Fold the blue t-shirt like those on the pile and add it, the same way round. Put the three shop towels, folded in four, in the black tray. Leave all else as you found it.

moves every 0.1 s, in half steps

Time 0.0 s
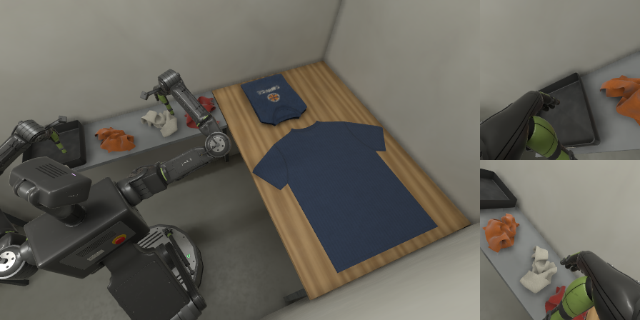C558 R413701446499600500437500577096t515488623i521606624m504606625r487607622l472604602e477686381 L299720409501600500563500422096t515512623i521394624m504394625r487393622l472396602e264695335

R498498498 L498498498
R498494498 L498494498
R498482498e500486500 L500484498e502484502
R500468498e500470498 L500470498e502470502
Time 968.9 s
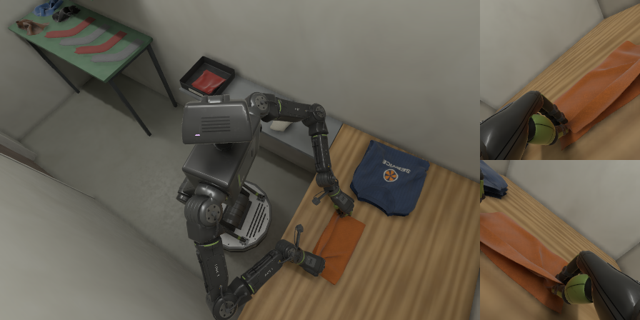C564 R571784262527596497587474459000t516541625i522551626m505547626r488547622l472549609e475728229 L607784312517597481428525564000t516459625i522446627m504448625r487453622l473451609e575724411

R497500503 L497502503498500499500
hold
R497498500
hold
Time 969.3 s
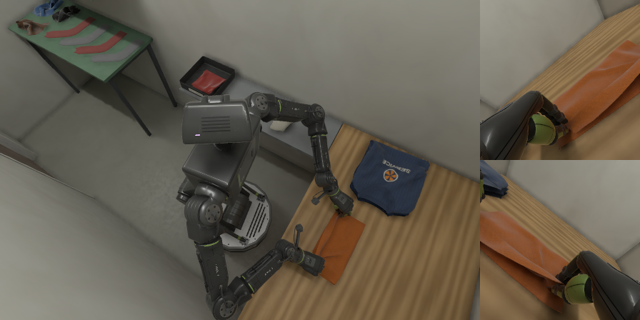C564 R571784262527596497587475458000t516541625i522551626m505547626r488547622l472549609e475728229 L607785312517596480428526564000t516459625i522446627m504448625r487453622l473451609e575725412

hold
R499498502
Rt504533483i497482492m499492495r500502500l500502500 Lt504468483i497520491m500508495r500498500l499498500
Rt501515492i499496497m499503498r499508501l499506500 Lt501485493i499507497m500499498r500492500l498492501
Rt500494498i499510499m500513500r500515501l499516501 Lt500506499i498491500m500489500r500481502l498485501
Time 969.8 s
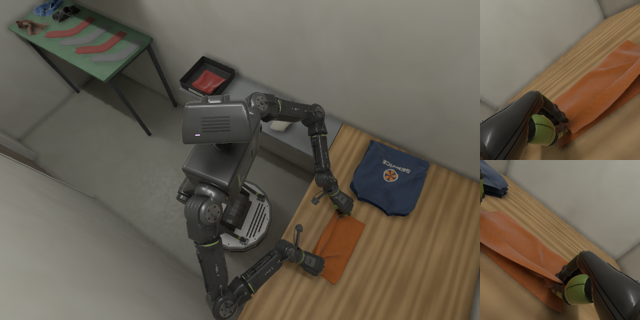C564 R571784262527596497587475458000t515542624i522553626m503551625r487552622l472553609e474728229 L607785312517596480428526564000t515458624i523445627m504447624r487448622l471446610e575725412

Rt499486500i499514500m501517501r500518501l500517500 Lt499515500i499491499m501487501r500487500l500485500
Rt500483501i499514499m501515500r500511500 Lt500518501i498488499m501487501r501493499l501491499
Rt500489501i499508500m500508500r500505499l501506499 Lt500511501i499491499r500495499l501494499
Rt500497500i500502500m500502500 Lt500503500i499497499m500498500
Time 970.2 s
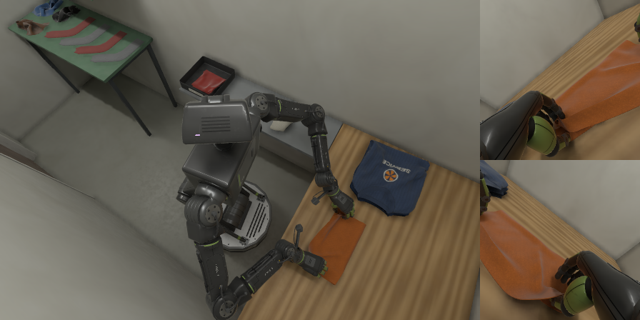C564 R571784262527596497587475458026t515526624i521567625m504567625r487566622l472568609e474728229 L607785312517596480428526564027t515474624i521432625m504432625r487435622l472433609e575725412

Lt500499500r500497500
Ri500499500
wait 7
R495496503 L495496503
R491496505 L492494507
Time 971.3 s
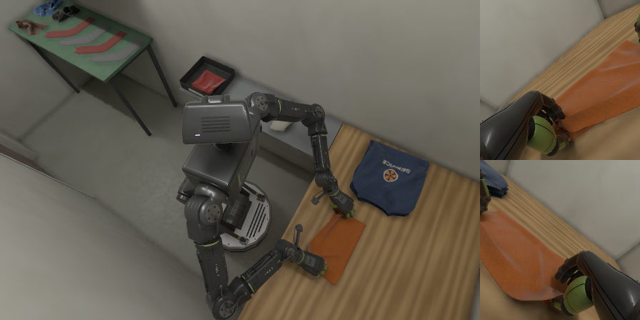C564 R571784262527596497587475459025t515527624i521566625m504566625r487567622l472569609e474728229 L607785312517596480428526564025t515473624i521433625m504433625r488433622l472432609e574725412

R487494507 L490492510
R484494510 L488490511
R481492510 L486490511
R480492512 L486490511502500501500
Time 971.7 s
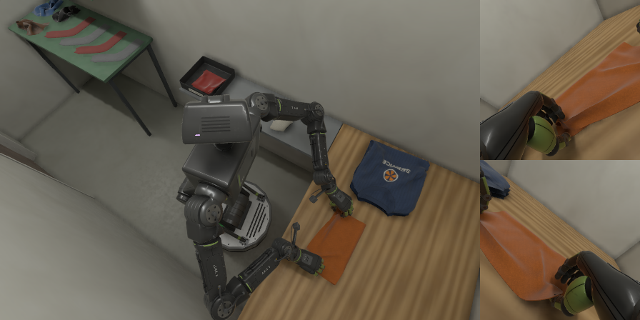C564 R568783264527596497587474459025t515527624i521566625m504566625r487567622l472569609e472728229 L605783314517596480428526564025t515473624i521433625m504433625r488433622l472432609e574725414

R478494511 L484490513503500503500
R477494512500500503500 L483490515503500503500
R478492511502500504500 L482492516502500504500
R478492511503500505500 L483492517503500505500
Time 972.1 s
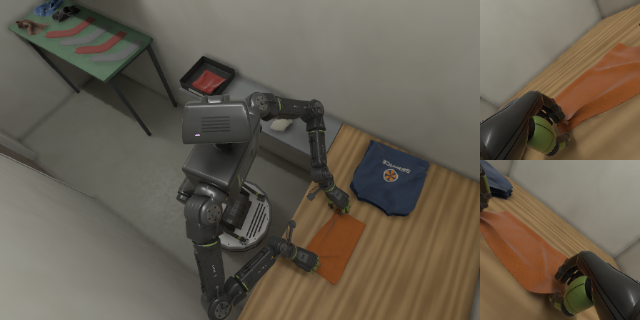C564 R563782266525597498588476458025t515527624i521566625m504566625r487567622l472569609e470728228 L601782317515597482427523564025t515473624i521433625m504433625r488433622l472432609e574723417

R482490509503500505500 L486492514
R487488507502500504500 L488490511503502503500
R489486507502498504500 L492488509505500504500e509482502
R491484505502498504500 L494484508503500505500
